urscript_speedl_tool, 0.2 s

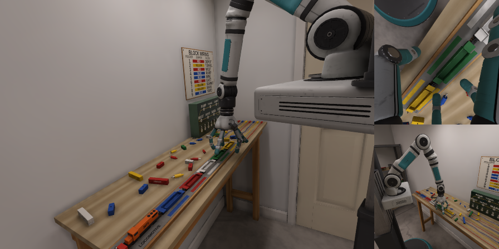R 151 323 818, -6 100 -3, -67 -2 74, 96, tips 0 -56 147, 113 -37 129, 33 45 147, -33 45 147, -111 -36 131. Base. Camera 370, -2 24 97, 100 9 0

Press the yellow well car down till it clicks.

speedl(in_tool([0.049, -0.022, 0.007, -0.03, 0.05, -1.68]), a=5)
rq_move(99)
set_thumb([0.000, 0.000, 0.000])
set_index([0.000, 0.000, 0.000])
set_middle([0.000, 0.000, 0.000])
set_ring([0.000, 0.000, 0.000])
set_little([0.000, 0.000, 0.000])
set_base([0.000, 0.000, 0.00])
